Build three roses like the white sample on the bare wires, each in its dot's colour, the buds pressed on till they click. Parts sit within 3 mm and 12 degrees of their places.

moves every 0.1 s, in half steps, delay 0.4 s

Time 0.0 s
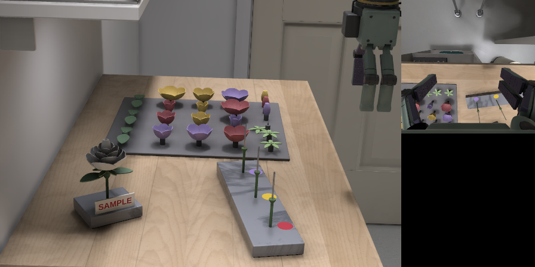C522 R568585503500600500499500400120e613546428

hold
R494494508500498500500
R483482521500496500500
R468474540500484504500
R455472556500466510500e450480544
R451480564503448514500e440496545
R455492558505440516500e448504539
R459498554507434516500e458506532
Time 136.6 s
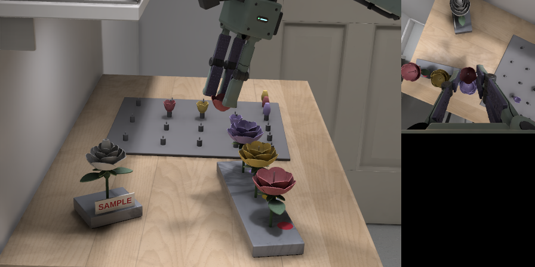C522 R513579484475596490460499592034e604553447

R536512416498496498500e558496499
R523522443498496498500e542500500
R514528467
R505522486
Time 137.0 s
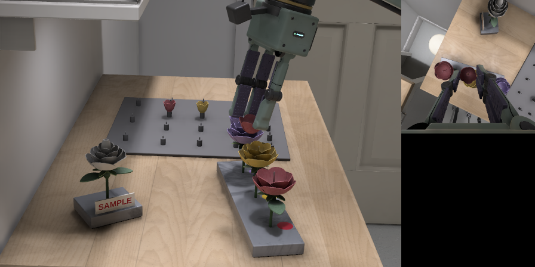C522 R523580461475596489456499590034e619558444

hold
hold
hold
R500504500
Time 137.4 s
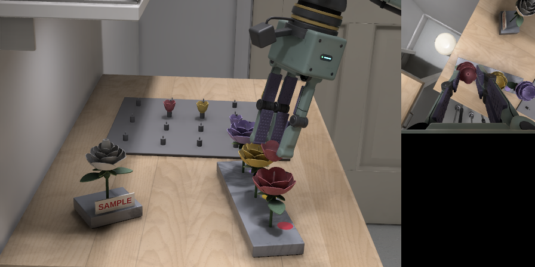C522 R527585450476596488455500589034e625559444

R500508500
R500510500
R500510500
R500510500
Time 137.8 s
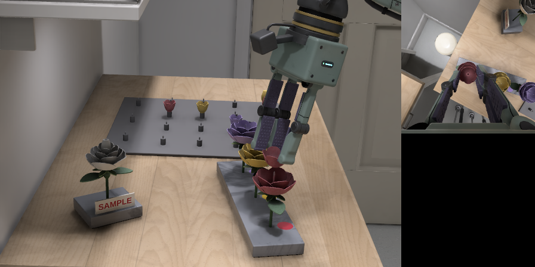C522 R527585450476596487455500589034e625559444

R500510500
R500510500
R500510500
R500508500
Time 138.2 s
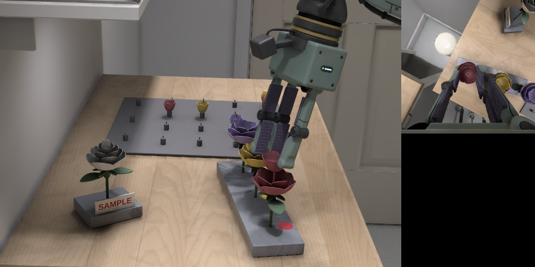C522 R527587450476596487455500589034e625560443

hold
hold
R500500500
hold
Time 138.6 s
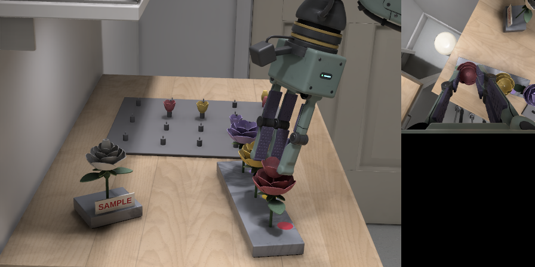C522 R527589450476596487454500589034e626561443

hold
R500500500500500500508
hold
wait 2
R500486506
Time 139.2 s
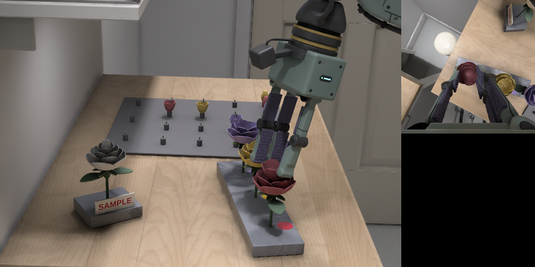C522 R527589450476596487455500589036e626561443

R499462514
R496456540502502498489
R494474578502504494500
R491490607502506490500
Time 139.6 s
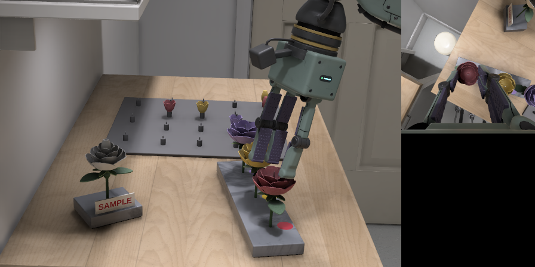C522 R527589451476596487454500589042e626561443

R492500615504506490500
R492502615504506490500
R489502613504506490500
R490504615506508492500
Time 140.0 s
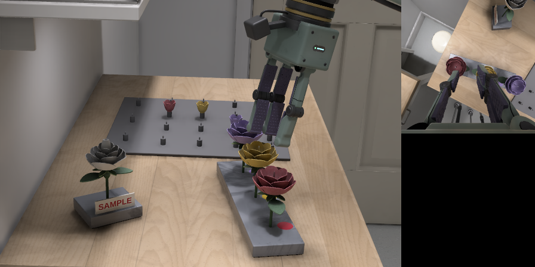C522 R526582465479597489457501590032e619554445

R490506617506508492500
R491510613506506492500
R489514611506506492500
R489520613506508490500e419494532
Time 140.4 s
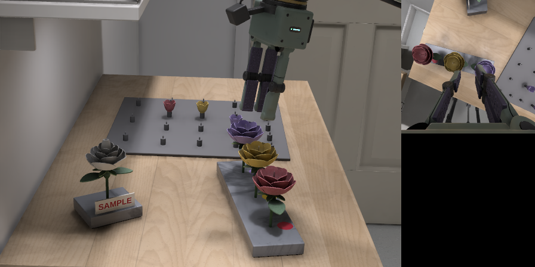C522 R524583490485599492461502592031e607548449

R489526613506508490500e403520531
R491534611504506492500e406526535
R491540607504506494500e418516542
R493542596506506494500
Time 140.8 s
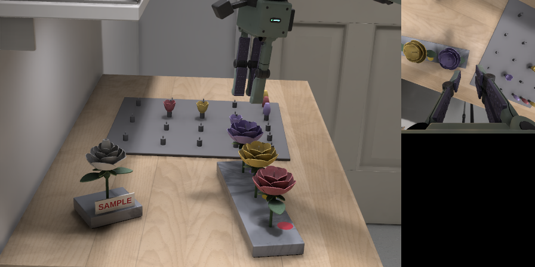C522 R522586514492600495466502594031e591544456

R494544582506504494500
R495546560504504496500
R496546536502502498500
R499536518
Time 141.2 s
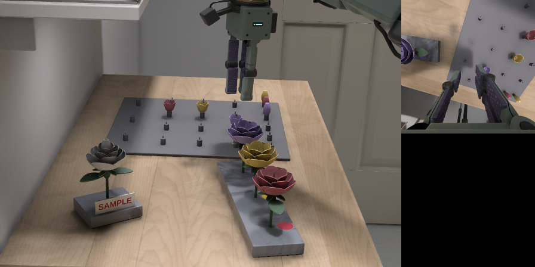C522 R520594536498600498471501596031e573547464

R498518506502500500500
hold
hold
hold
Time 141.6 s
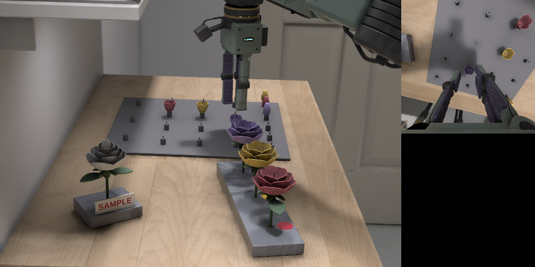C522 R519603545500600499472501596031e566550469

R500510498
R500518498
R500522500
R500518500
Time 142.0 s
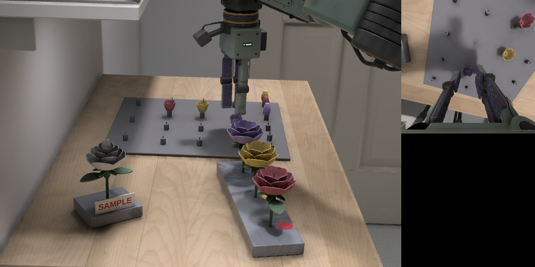C522 R519603545500600500472500596031e566550469

hold
hold
R500500500
R500500500500500500491
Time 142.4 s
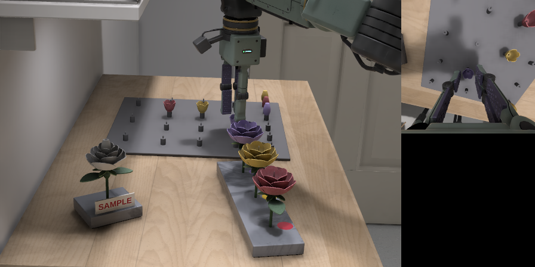C522 R519607545500600500472500596031e566552468

hold
hold
hold
hold
hold
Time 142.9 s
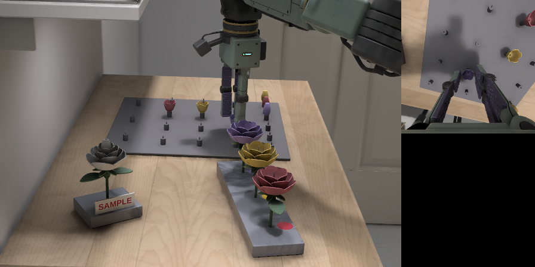C522 R519608545500600500472500596028e566552468

R500494500
R500484500
R500462500
R500442496
R501428476500498500500
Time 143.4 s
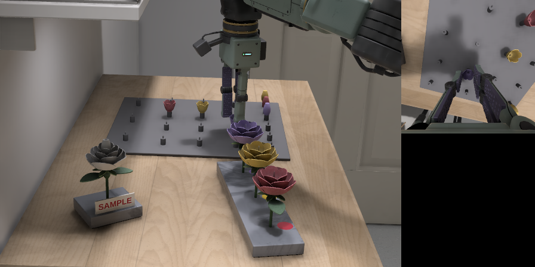C522 R519607545500600500472500596024e566552468

R501422448500494500500
R500436420500492500500
R499454404500490500500e552502459
R501466396500488498500
